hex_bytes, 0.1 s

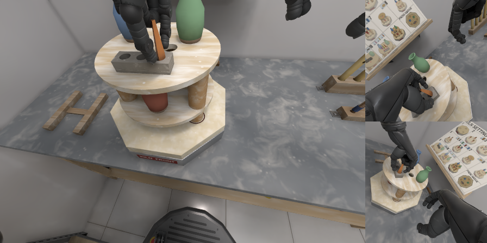R 152 58 174, -1 100 0, -50 -1 87, 46, tips 15 17 125, 24 77 125, 7 78 125, -10 40 66, -22 39 60. L -43 94 201, 3 100 -5, -34 -4 -94, 17, tips 15 -25 125, 15 -68 126, 6 -44 74, -9 -40 65, -21 -39 59. Base. Camera 361, -5 83 56, 100 7 0

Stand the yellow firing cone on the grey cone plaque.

80080080080080080085A8008008008008008008008008008008008008008008007FC8027ED800800800D2F800800800800800800800800800800800800800800800800800800
